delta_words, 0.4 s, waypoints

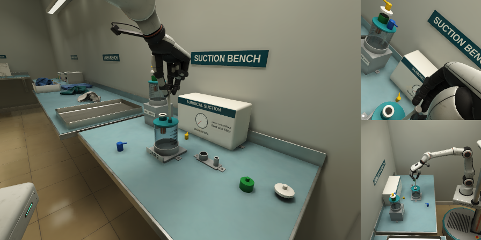R -43 114 619, 4 100 8, 51 -9 85, 14, tips 21 49 176, 34 86 178, 9 83 177, -14 60 81, -31 58 73. Base. Camera 393, 0 35 94, 100 -1 0

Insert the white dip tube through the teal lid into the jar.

R up 3 near 1 tipnear 1 open 6t500497500i500502500m500504500r500498510l501498508 B500500500
